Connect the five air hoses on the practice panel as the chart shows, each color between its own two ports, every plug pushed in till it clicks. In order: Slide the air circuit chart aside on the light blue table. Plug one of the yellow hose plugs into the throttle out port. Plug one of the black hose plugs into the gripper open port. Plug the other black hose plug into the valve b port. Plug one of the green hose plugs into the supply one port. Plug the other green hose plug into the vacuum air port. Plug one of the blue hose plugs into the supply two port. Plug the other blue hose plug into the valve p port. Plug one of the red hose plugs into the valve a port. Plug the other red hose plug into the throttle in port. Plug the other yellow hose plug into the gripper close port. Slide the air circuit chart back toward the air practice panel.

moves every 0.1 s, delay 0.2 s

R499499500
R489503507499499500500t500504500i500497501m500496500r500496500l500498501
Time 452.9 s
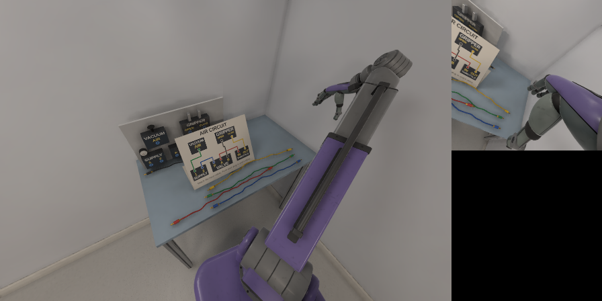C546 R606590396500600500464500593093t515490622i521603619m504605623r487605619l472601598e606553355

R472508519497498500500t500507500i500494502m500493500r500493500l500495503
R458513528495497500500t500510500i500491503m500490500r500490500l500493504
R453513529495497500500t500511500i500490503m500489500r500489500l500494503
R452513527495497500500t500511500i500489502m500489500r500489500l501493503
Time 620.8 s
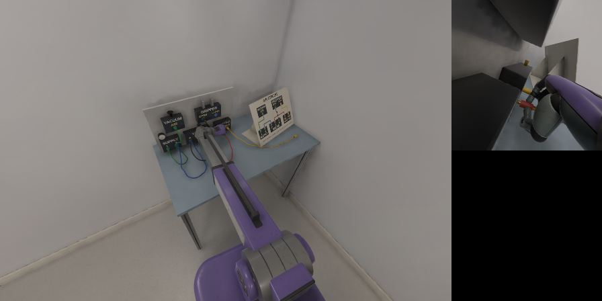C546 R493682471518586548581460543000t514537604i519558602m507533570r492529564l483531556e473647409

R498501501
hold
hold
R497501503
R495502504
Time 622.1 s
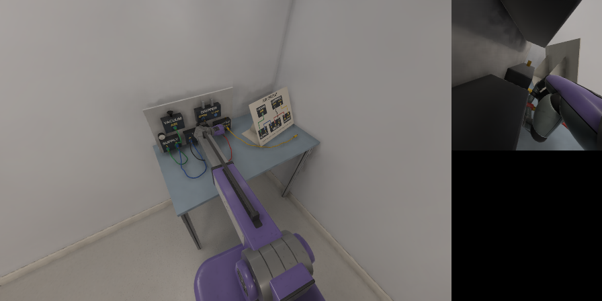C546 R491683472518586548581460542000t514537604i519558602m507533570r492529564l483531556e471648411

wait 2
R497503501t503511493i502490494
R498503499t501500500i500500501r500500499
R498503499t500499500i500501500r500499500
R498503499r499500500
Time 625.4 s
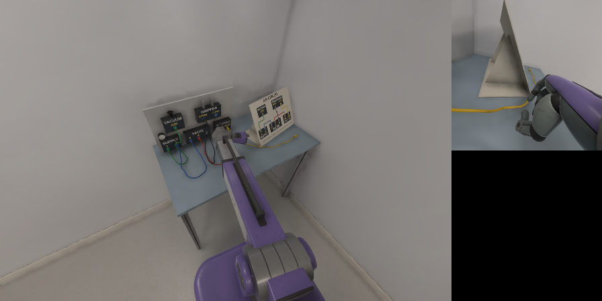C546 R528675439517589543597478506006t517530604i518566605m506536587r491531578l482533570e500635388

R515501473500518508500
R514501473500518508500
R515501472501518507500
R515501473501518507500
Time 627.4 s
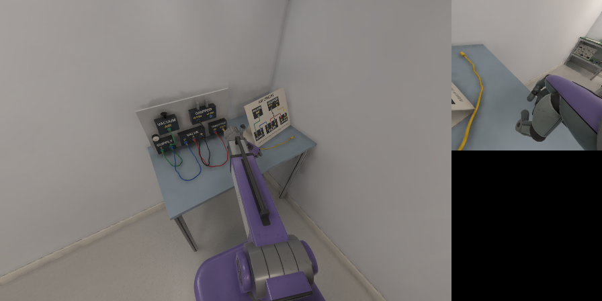C546 R544676412519591536584503446006t517530604i518566605m506536587r491531578l482533570e513629381

B505437500
B505434500
B505430500
B506430499
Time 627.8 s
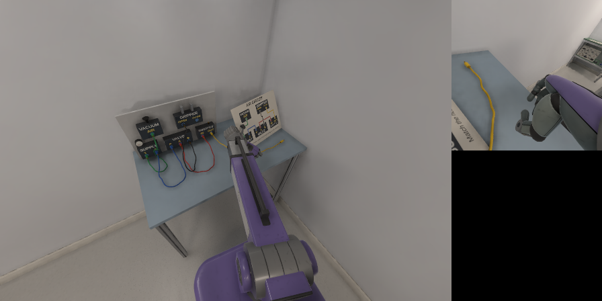C546 R543676412519591536584503446006t517530604i518566605m506536587r491531578l482533570e516629382

B506432499
B505434500
B505437500
B505444500
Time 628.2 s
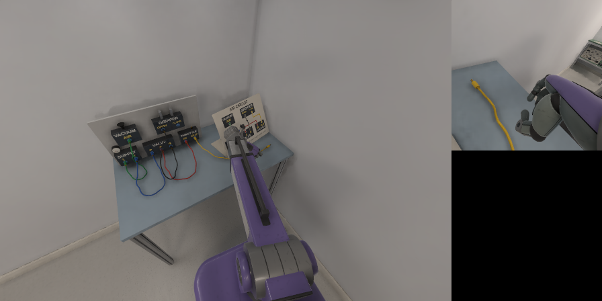C546 R543676412519591536584503446006t517530604i518566605m506536587r491531578l482533570e512629381

B504448500
B503456500
B503465500
B503474500
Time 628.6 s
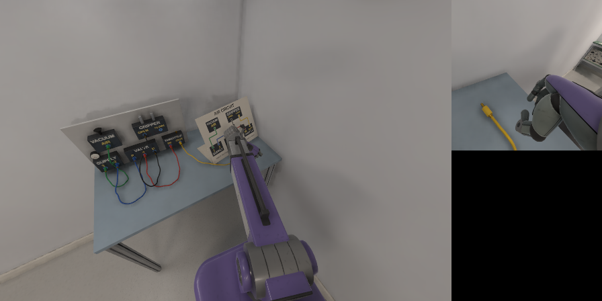C546 R543676412519591536584503446006t517530604i518566605m506536587r491531578l482533570e512629380

B502483500
hold
hold
hold
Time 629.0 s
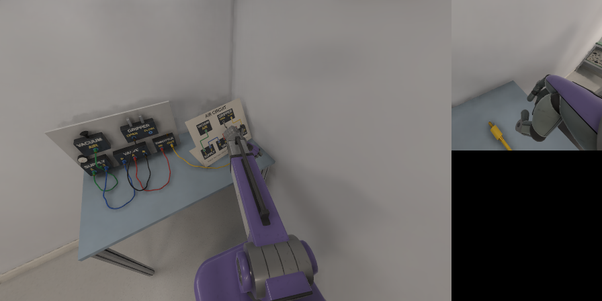C546 R543676412519591536584503446006t517530604i518566605m506536587r491531578l482533570e512629380

hold
hold
R494505506501506501500
R486510513501512501500
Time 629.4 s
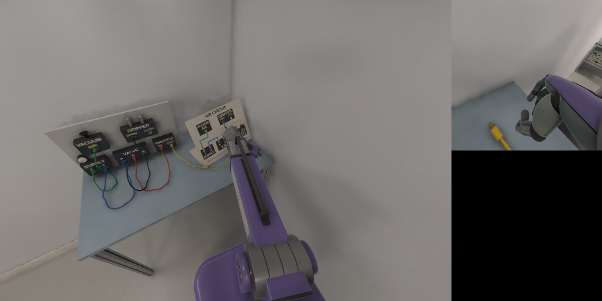C546 R543676412519591536584503446006t517530604i518566605m506536587r491531578l482533570e512629381

R482513517501515501500
R482513517501515502500
R483513516502514502500
R485512515501513502500
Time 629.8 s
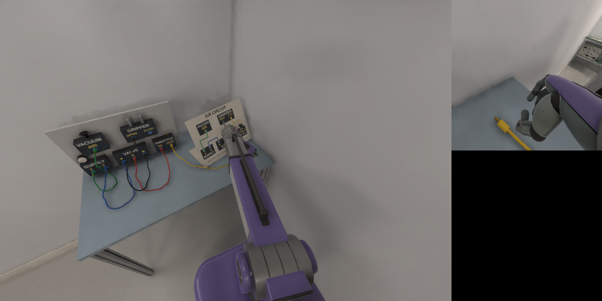C546 R539679416523591534577505436006t517530604i518566605m506536587r491531578l482533570e509632389

R490507510501509501500
R496503504
R499500500
R500499499500500501500
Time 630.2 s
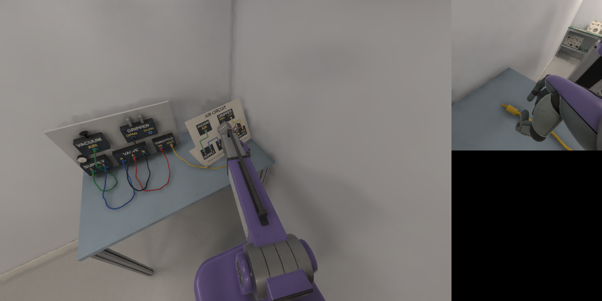C546 R533684422527591532564507424006t517530604i518566605m506536587r491531578l482533570e504635400

hold
hold
hold
hold
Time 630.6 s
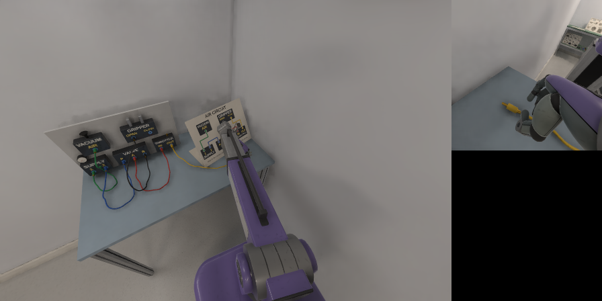C546 R533684422527591532563508423006t517530604i518566605m506536587r491531578l482533570e504635400

hold
R508511506500503500500
R514522511500505500500
R514525512500505500500
R509520508
R506515504500501500500
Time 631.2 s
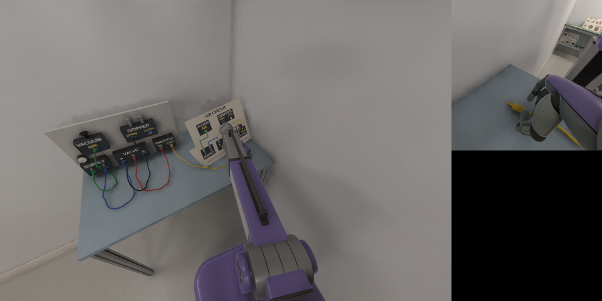C546 R536690424528591530560508420006t517530604i518566605m506536587r491531578l482533570e506639404

R504511501
R502506500
Rt500502499i500500501
Rt500505499i500497501
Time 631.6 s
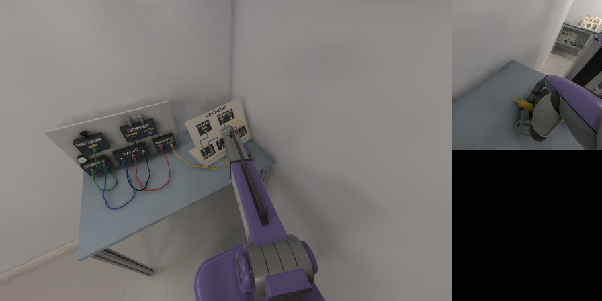C546 R538695426529591530559507419005t517530604i518564603m506536587r491531578l482533570e508645408

hold
R500503501t500504500
Ri500497501
Rt500501500i500499501m500500499
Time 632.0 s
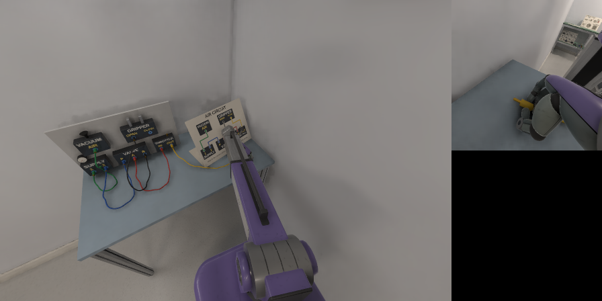C546 R538696426529591530559507419000t517533603i519560602m506536587r491531578l482533570e509645408

Rt501506497i501494498m500499497r500499496l501499498
Rt501511494i502490495m500498496l501499496
Rt501512493i502489494m500498496r500499496l502499496
Rt501514493i502488494m500498496r500499496l502500496
